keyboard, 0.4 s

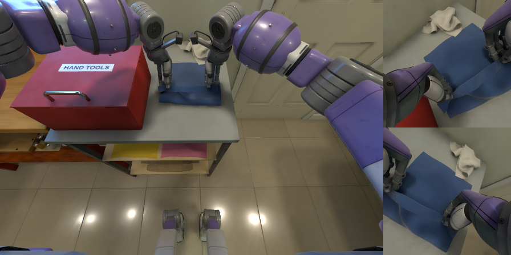R 68 422 411, -5 88 -47, 2 47 88, 0, tips 18 43 122, 22 57 125, 4 55 125, -12 50 122. L -92 423 415, 3 89 -46, -2 -46 -89, 0, tips 16 -38 125, 21 -51 126, 8 -49 127, -13 -47 121. Base. Head 0 62. Camera 1317, 0 88 47, 100 0 0

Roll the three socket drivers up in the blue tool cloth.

R> z31 thumb -3 -44 14 index 1 33 8 middle 0 24 4 ring 0 23 0 L> z27 thumb -4 49 15 index 2 -39 9 middle 0 -32 6 ring -1 -26 2
